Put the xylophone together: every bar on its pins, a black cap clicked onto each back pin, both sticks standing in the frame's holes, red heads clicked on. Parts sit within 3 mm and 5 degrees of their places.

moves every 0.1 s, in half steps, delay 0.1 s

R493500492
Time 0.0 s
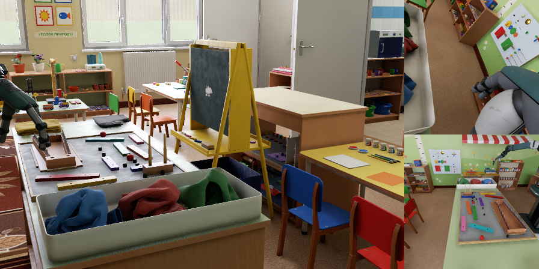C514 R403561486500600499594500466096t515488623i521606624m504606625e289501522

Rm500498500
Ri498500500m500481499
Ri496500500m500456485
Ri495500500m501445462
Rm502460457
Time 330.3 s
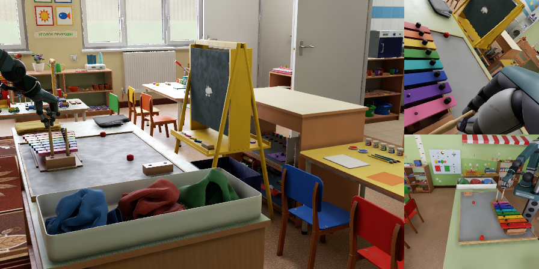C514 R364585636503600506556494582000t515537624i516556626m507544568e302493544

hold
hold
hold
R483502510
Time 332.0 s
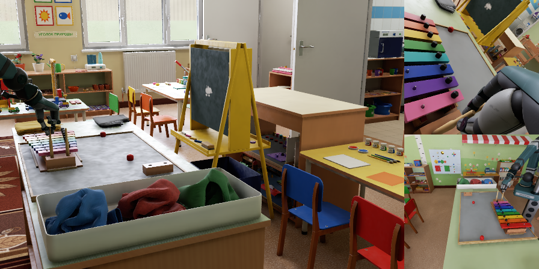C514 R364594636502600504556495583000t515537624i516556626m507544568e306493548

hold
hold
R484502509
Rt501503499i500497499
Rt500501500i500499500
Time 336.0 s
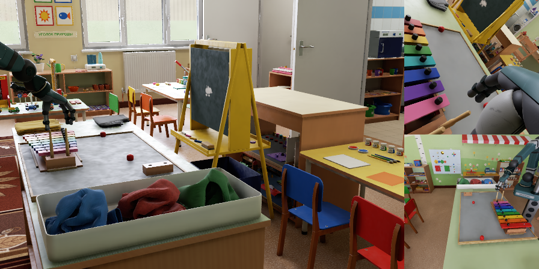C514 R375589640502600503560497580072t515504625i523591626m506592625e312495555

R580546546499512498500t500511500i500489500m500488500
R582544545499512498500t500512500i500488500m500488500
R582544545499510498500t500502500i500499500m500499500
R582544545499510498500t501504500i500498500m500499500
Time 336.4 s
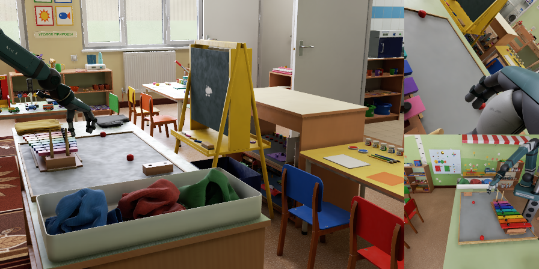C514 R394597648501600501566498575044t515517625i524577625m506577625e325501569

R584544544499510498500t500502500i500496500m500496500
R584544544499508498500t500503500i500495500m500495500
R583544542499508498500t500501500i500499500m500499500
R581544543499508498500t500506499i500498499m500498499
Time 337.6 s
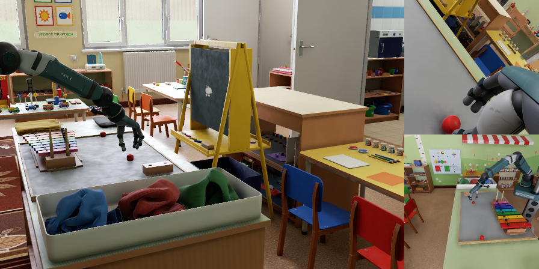C514 R430614662500600500573500568038t515521624i524573626m506573625e350524586

hold
R489502509
hold
R489502509
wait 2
R489520509
R489540509
R491548508
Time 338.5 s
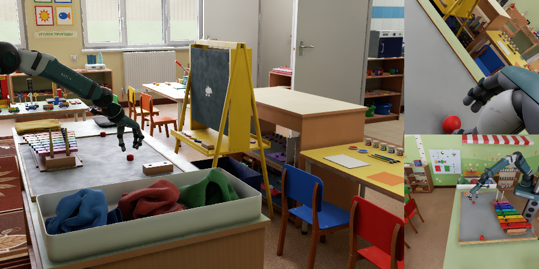C514 R430617662500600500573500568038t515521624i524573626m506573625e350525587

R491540508
R490524506
hold
hold
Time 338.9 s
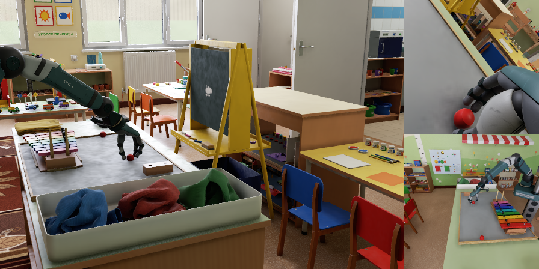C514 R430624662500600500573500568038t515521624i524573626m506573625e352527588

hold
Rt500505500i500493499m500496500
hold
Ri500494500m500495500
Rt500504500i500496500m500495500
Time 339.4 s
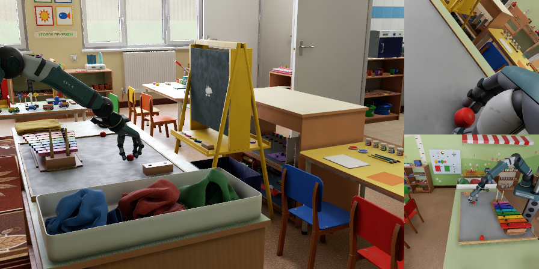C514 R430623662500600500573500568029t515525624i524567625m506570625e352527588

Rt500504500i500496500m500495500
Rt500504500i500495500m500495500
Rt500499500i499500500m500495500
Rt500503499i499499499m500499499
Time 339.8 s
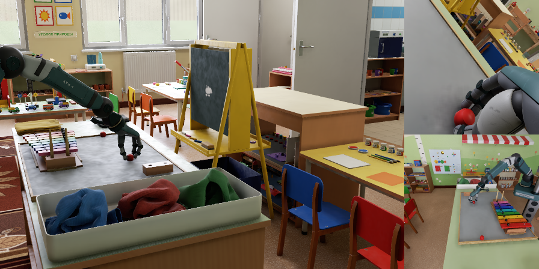C514 R430623662500600500573500568022t515527625i524564626m506564625e352527588

Rt501511497i499496498m500497498
Rt501515496i499494498m500496498
Rt501513497
Ri499493498m500495498
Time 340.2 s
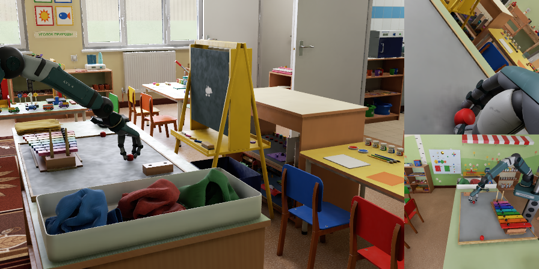C514 R430623662500600500573500568020t515529624i523564625m506564625e352527588

Rt501512497
Rm500494498
Rt501513497
R488488507
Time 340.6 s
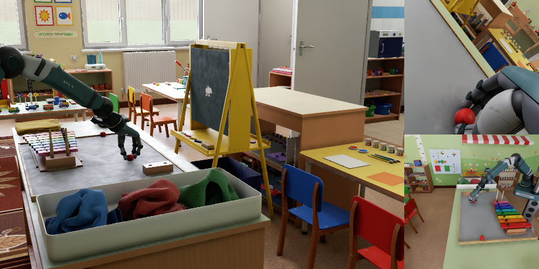C514 R430623662500600500573500568020t515529624i524564625m507564625e352527588

R482466506t502514496
R462448499i499492498
R436442489497496499500m499493497
R414442481497494499500t502515496
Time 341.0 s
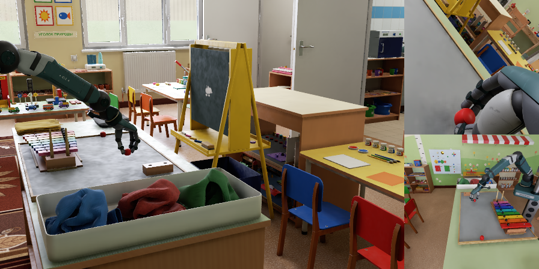C514 R424615660500600500572500569020t515529624i524564625m507564625e347520584

R406442478497494499500t502516495i499491498m499492497
R405442479500494500500
R406442481500494500500i498491497
R406442481498494501500
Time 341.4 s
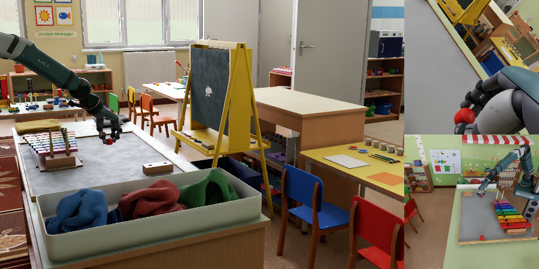C514 R408603653501600501569499572019t515530624i524564625m506563625e334507575

R404444482498492501500
R404444482497492499500
R403444480497492499500
R403444480497492499500
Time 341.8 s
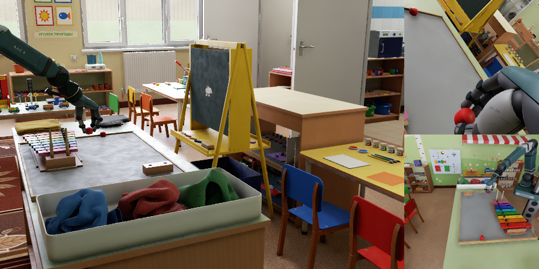C514 R391591647501600500565499576019t515530624i524564625m506563625e320498564

R404446482498492501500
R417462488498492501500
R441490498
R462510506
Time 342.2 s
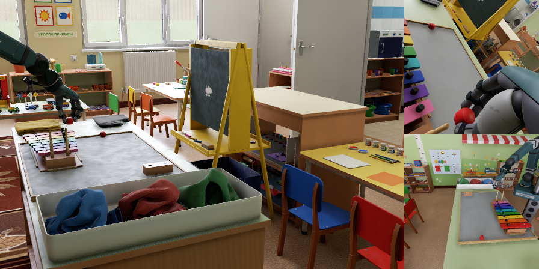C514 R378583642501600500560499580019t515530624i524564625m506563625e311494554

hold
hold
R484502509499500498500
hold
R485502511
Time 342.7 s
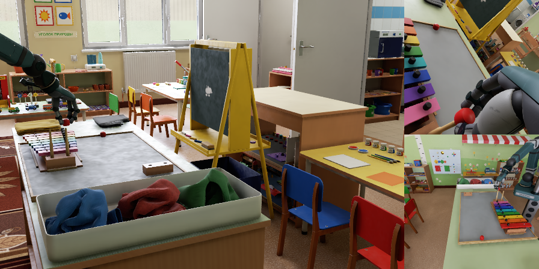C514 R377584642500600500560500580019t515530624i524564625m505563625e311494554

R485502511500502500500
R484504509503504501500
R484506509503506501500
R484506509503506501500
R484506509503506501500
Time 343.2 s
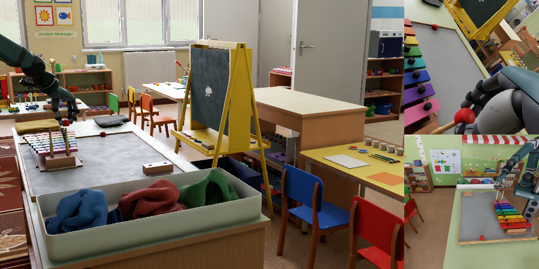C514 R377585642499600502562499578019t515530624i524564625m505563625e310494554

R484506509504508500500
R484504509503506501500
hold
hold
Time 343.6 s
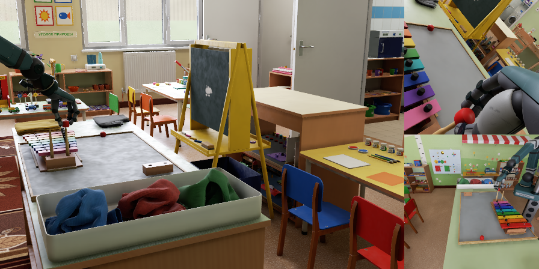C514 R376586642498600505565498576019t515530624i524564625m505563625e310494554

hold
R484506509
R485512511
R485516511
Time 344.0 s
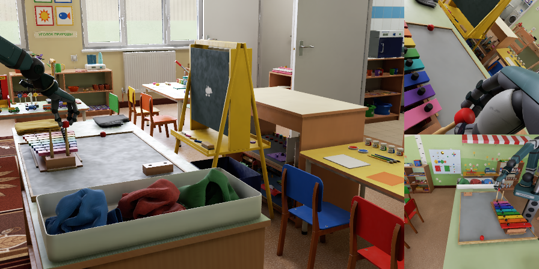C514 R376586642498600505565498576019t515530624i524564625m506563625e310494554

R485520511t501516495i498490497m501494498
R484522509
R484520509
hold
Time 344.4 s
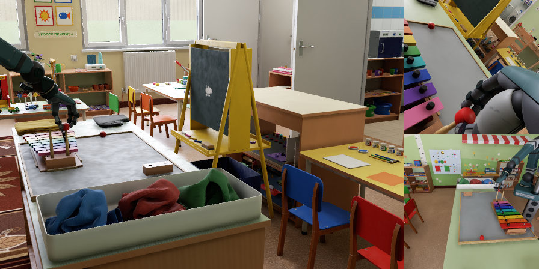C514 R376589642499600505565497576019t515530624i524564625m506563625e311494555

hold
R487510510t501508498i499495499m500497499
R487506510t500499500i500499500m500499500
Rt500498500i500502500m500502500
R484502509t500496500i500504500m500504500
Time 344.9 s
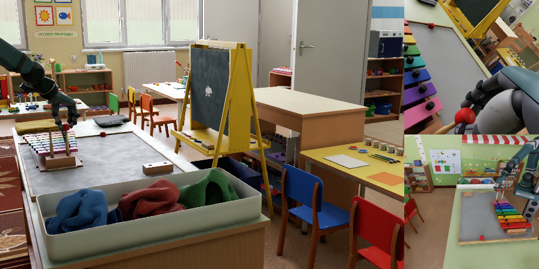C514 R376589642498600505565497576021t515528624i524564625m506564625e311494555

R485488511t500497500i500505500m500505500
R485474511i500503500
R485472511i500502500
R484480509t500499500m500501500
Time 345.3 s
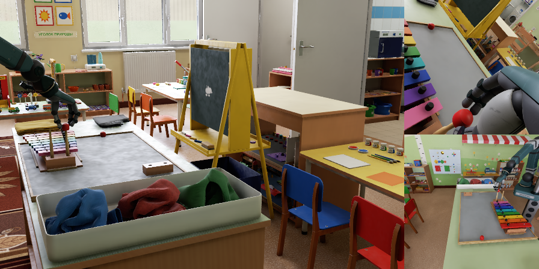C514 R376586642498600505565498576029t515525624i524569625m506569625e310494553

R485488511i500501500m500501500
hold
hold
hold
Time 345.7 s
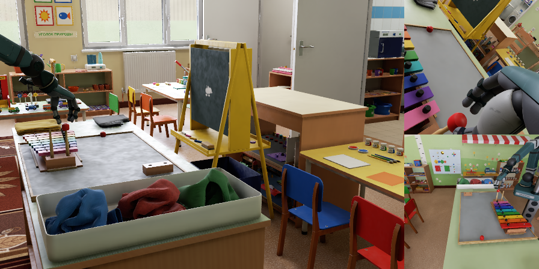C514 R376583642498600504565498576031t515524624i524570625m506570625e310494553

Rt500511500i500488500m500489500
hold
Rt500508500i500494499m500492500
Rt501509497i499495498m500496498
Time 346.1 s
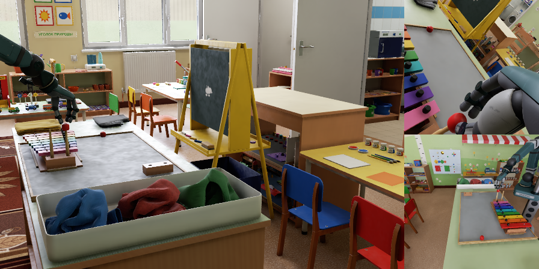C514 R376583642498600504565498576011t515534624i524559625m506560625e310494553

Rt500502500i500498500m500498500
Rt501508497i499495499m500496498
Rt503520491i498489496m499489495
Rt500498501i500500501m500500501
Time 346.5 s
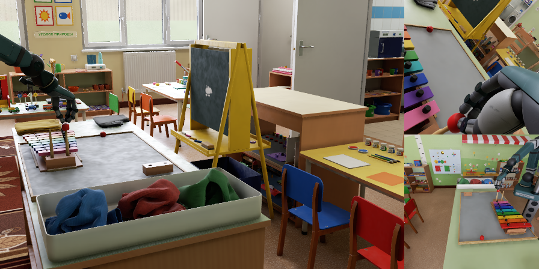C514 R376583642498600504565498576000t516544620i523554623m506554622e310494553

Rt500503499i500498499m500499500
Rt500498501i500499500m500502501
R485502511499500498500t500498501i500499500m500500501
R485502511496496498500t500500501i500499500m500499500
R484500512494494497500t501509497i499495498m500495498
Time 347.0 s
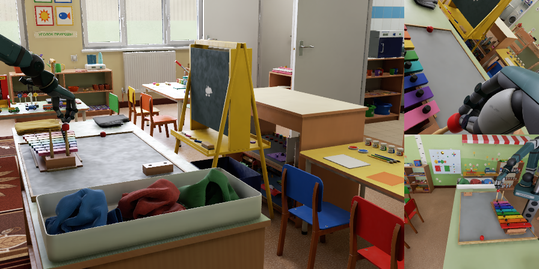C514 R376583642499600504564498577000t516542622i523554624m506554624e310494553

R484500512492494498500t500495502i500504501m500503501
R483506510495496499500
R484518509m500504502
R485524511
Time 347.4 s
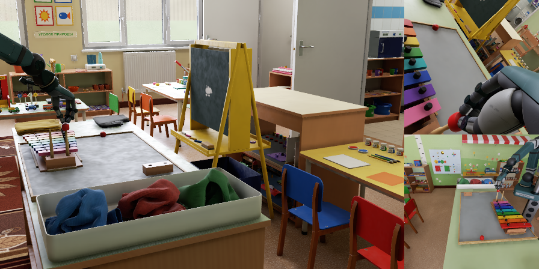C514 R376584642499600501561500579004t515538624i523557625m506556624e310494554

R485528511
R483530510t500499501m500502502
Ri501500500
Rm501503502
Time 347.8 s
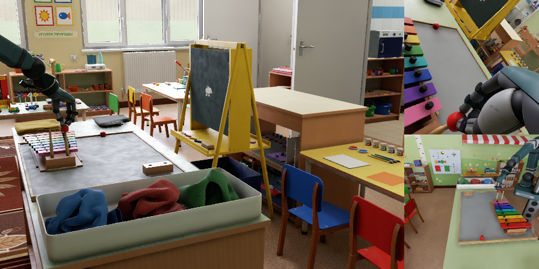C514 R376586642500600501561499579005t515536624i524557625m506555624e311494555

Rt499499500m501504503
hold
R483504510
R481480511m501505503
R460468523497494499500
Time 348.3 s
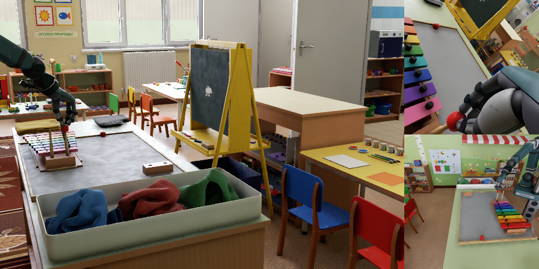C514 R376585642499600501561500579006t515536624i524557625m507557625e310494554

R426470541499486498500m500501500
R400486554499480498500t500501500m499498499
R389498560499478498500
R386502559499476498500
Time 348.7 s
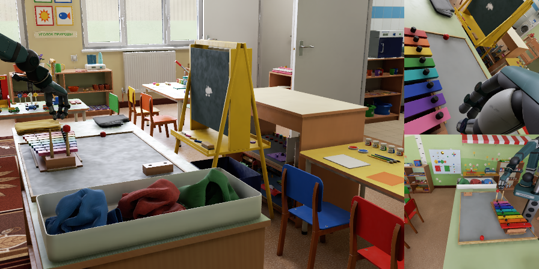C514 R364580648499600500552500585007t515536624i524557625m507559626e307494553

R386502559500476500500
R397502553500480500500
R416502542500486500500
R440502528500492500500
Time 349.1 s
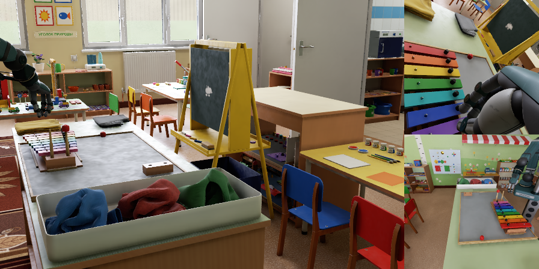C514 R347580657499600500538500593006t515537624i524557625m506558626e306494555

R459502517
hold
R479502508
hold
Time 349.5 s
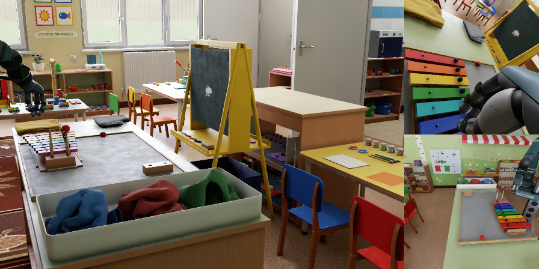C514 R343580659499600500535500594006t515537624i524557625m506558626e306494555

hold
B500500495
B500500486
B500500474
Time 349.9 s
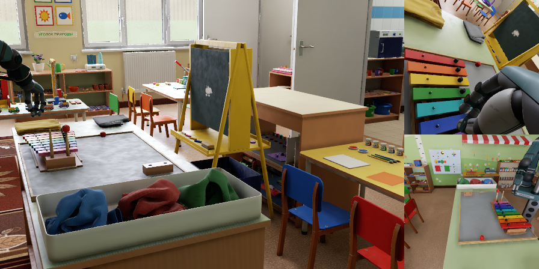C514 R344580659499600500536500593006t515537624i524557625m506558626e306494555

R483502507 B500500462
R485502506 B501500452
B501500442
B501500435
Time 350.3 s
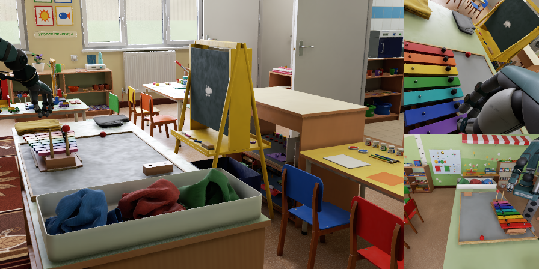C514 R356580652499600500546500589006t515537624i524557625m506558626e307494552

B500500428
B500500423
B500500419
R485502511 B500500416
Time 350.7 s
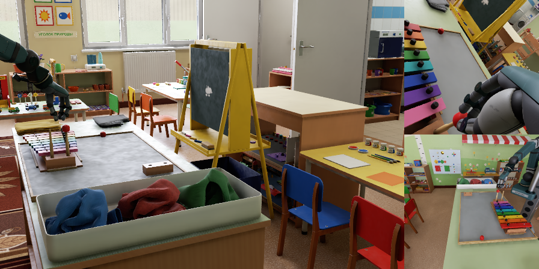C514 R377580635499600500563500577006t515537624i524557625m506558626e308494548

B500500415
B500500416
B500500418
B500499421
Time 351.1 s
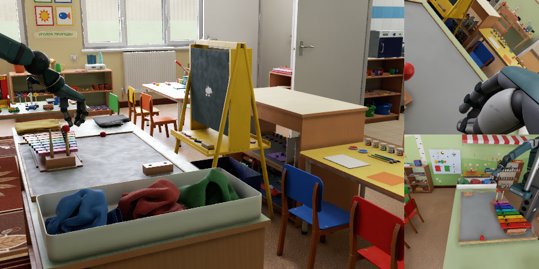C514 R396580611499600501580500560006t515537624i524557625m506558626e308494542

B500499427
B499499434
B499499442
B500499450
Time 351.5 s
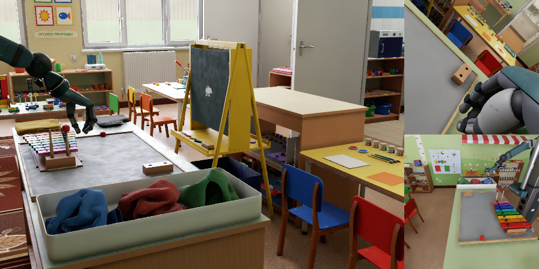C514 R407580587499600501590500543006t515537624i524557625m506558626e307494538

B500499460
B500499472
R492500521 B499499483
hold
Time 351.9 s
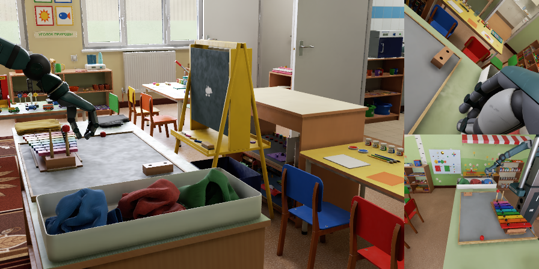C514 R411580574499600501594500533006t515537624i524557625m506558626e307494536

hold
R492502518
hold
hold
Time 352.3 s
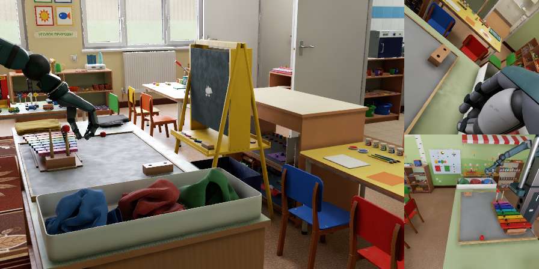C514 R411580574499600501595500533006t515537624i524557625m506558626e307494537

B500500500
B498500500
B492500500
B485500499
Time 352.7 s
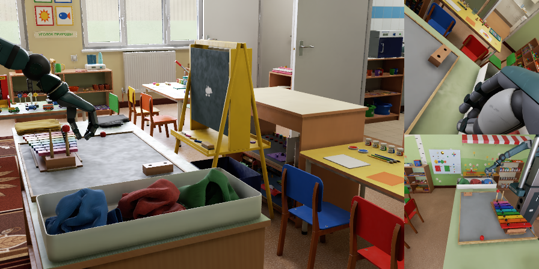C514 R410580575499600501594500533006t515537624i524557625m506558626e306494538

B477500497
B470500495
B462501494
B456501493
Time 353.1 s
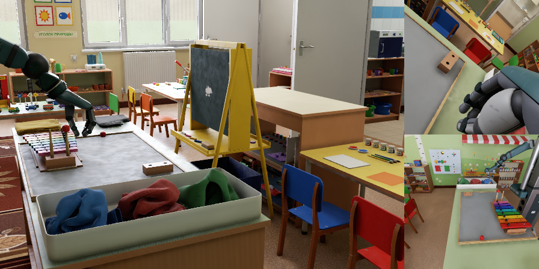C514 R405580586499600501594500533006t515537624i524557625m506558626e301494548

B449501494
B444501496
B439501497
B435501497
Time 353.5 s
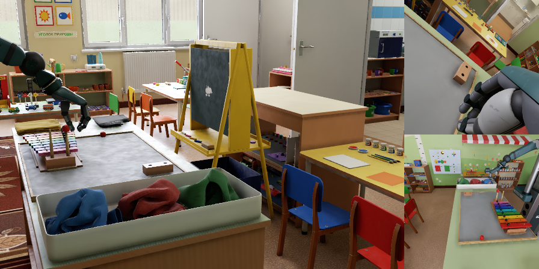C514 R395580606499600501595500533006t515537624i524557625m506558626e291494568

B431501498
B427501497
B425501499
B424501500
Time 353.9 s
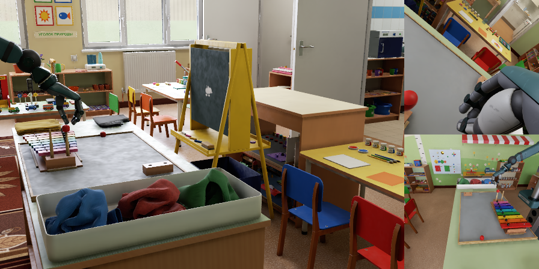C514 R383580632499600501595500532006t515537624i524557625m506558626e279494594

B423501500
B423501501
B424501502
B425500502
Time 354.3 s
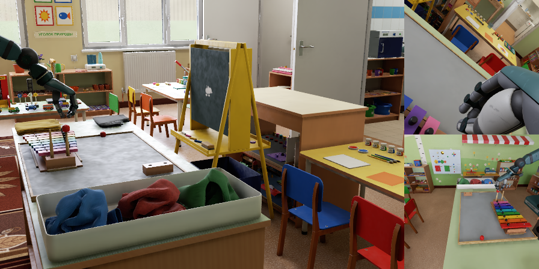C514 R370581662499600500595501531006t515537624i524557625m506558626e264494622

B426500503
B430500502
B436500501
B439500500
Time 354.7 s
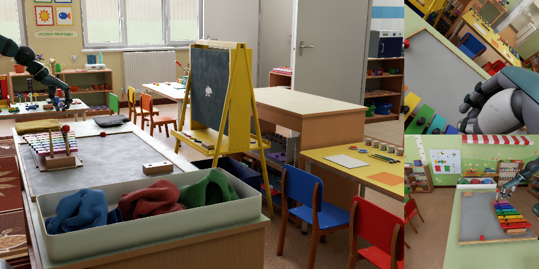C514 R356580691500600499595500531006t515537624i524557625m506558626e250493647

B444500499
B450500498
B456500499
B462500499
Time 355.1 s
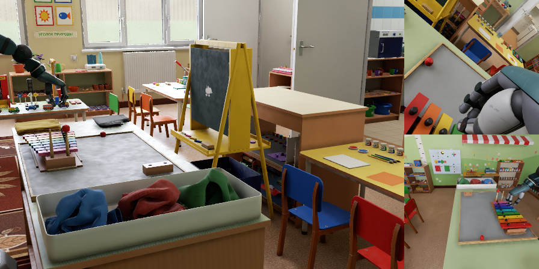C514 R347580709500600499595500531006t515537624i524557625m506558626e240493666

B469500499
B477500499
B484500500
B492500500
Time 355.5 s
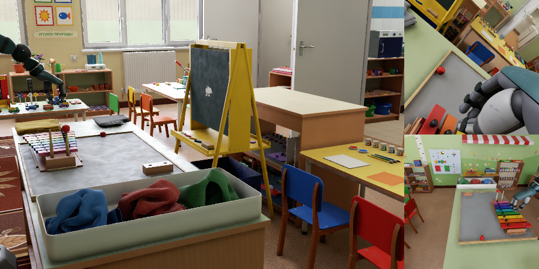C514 R342580719500600499595500531006t515537624i524557625m506558626e236493676

hold
hold
hold
hold
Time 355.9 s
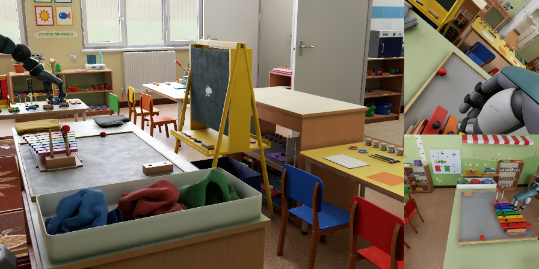C514 R342580719500600500595500531006t515537624i524557625m506558626e236493676

R525518495503500501500t500493500i500507500m500506499
R544534511505500501500t500484500i500516500m500515499
R562548526506500503500m500514500
R569552534507502500500
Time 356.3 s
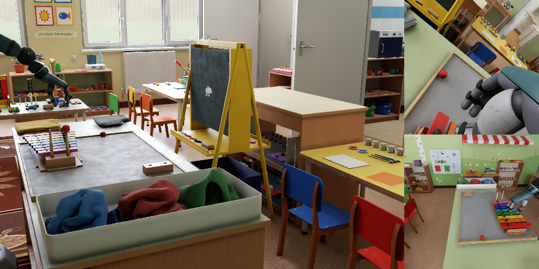C514 R349586724499600501595501530031t515524625i524570625m506570625e245495680

R570556536510502501500
R569558539510504501500
R570556540510504501500
R571556542509504499500
